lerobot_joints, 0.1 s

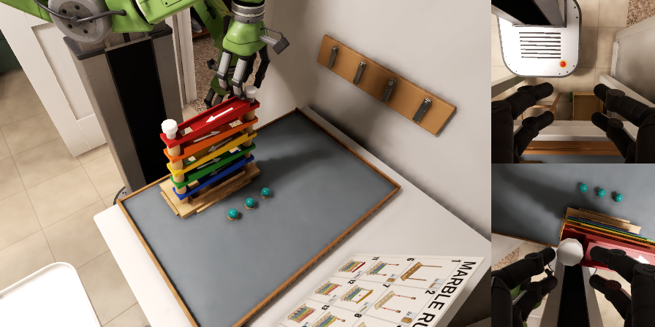R joints -51 -22 77 62 69 -158 -165, 323 101 1048, 0 0 -100, 27 -96 0, 37, tips 18 -27 147, 18 26 146, -18 27 146, -18 -27 146. L joints -9 -58 23 111 30 -97 -52, 136 186 812, -9 0 -100, 1 100 0, 44, tips 19 30 146, 18 -30 147, -18 -30 146, -18 30 147. Torso joints 832. Base. Camera 752 -263 1446, -48 44 -76, 62 78 6
{"right_j1.pos": -50.8, "right_j2.pos": -22.1, "right_j3.pos": 76.8, "right_j4.pos": 62.0, "right_j5.pos": 69.2, "right_j6.pos": -158.5, "right_j7.pos": -165.4, "right_grip.pos": 29, "right_thumb_x.pos": 18.2, "right_thumb_y.pos": -26.6, "right_thumb_z.pos": 146.6, "right_index_x.pos": 18.4, "right_index_y.pos": 26.5, "right_index_z.pos": 146.2, "right_middle_x.pos": -18.4, "right_middle_y.pos": 26.6, "right_middle_z.pos": 146.3, "right_ring_x.pos": -18.4, "right_ring_y.pos": -26.7, "right_ring_z.pos": 146.3, "left_j1.pos": -9.2, "left_j2.pos": -57.8, "left_j3.pos": 22.8, "left_j4.pos": 111.2, "left_j5.pos": 30.4, "left_j6.pos": -97.2, "left_j7.pos": -51.8, "left_grip.pos": 35, "left_thumb_x.pos": 18.5, "left_thumb_y.pos": 29.9, "left_thumb_z.pos": 146.2, "left_index_x.pos": 18.4, "left_index_y.pos": -29.8, "left_index_z.pos": 146.7, "left_middle_x.pos": -18.4, "left_middle_y.pos": -29.9, "left_middle_z.pos": 146.2, "left_ring_x.pos": -18.4, "left_ring_y.pos": 30.1, "left_ring_z.pos": 146.6, "t1.pos": 832.1, "forward.pos": 0.0, "left.pos": 0.0, "turn_left.pos": 0.0}

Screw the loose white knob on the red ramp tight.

{"right_j1.pos": -50.9, "right_j2.pos": -22.0, "right_j3.pos": 76.6, "right_j4.pos": 62.1, "right_j5.pos": 69.5, "right_j6.pos": -158.9, "right_j7.pos": -166.7, "right_grip.pos": 30, "right_thumb_x.pos": 18.2, "right_thumb_y.pos": -26.8, "right_thumb_z.pos": 146.6, "right_index_x.pos": 18.4, "right_index_y.pos": 26.6, "right_index_z.pos": 146.2, "right_middle_x.pos": -18.4, "right_middle_y.pos": 26.6, "right_middle_z.pos": 146.2, "right_ring_x.pos": -18.4, "right_ring_y.pos": -26.9, "right_ring_z.pos": 146.3, "left_j1.pos": -9.2, "left_j2.pos": -57.8, "left_j3.pos": 22.8, "left_j4.pos": 111.2, "left_j5.pos": 30.3, "left_j6.pos": -97.2, "left_j7.pos": -51.8, "left_grip.pos": 34, "left_thumb_x.pos": 18.5, "left_thumb_y.pos": 30.0, "left_thumb_z.pos": 146.2, "left_index_x.pos": 18.4, "left_index_y.pos": -29.9, "left_index_z.pos": 146.6, "left_middle_x.pos": -18.4, "left_middle_y.pos": -30.0, "left_middle_z.pos": 146.2, "left_ring_x.pos": -18.4, "left_ring_y.pos": 30.2, "left_ring_z.pos": 146.5, "t1.pos": 832.1, "forward.pos": 0.0, "left.pos": 0.1, "turn_left.pos": 0.0}
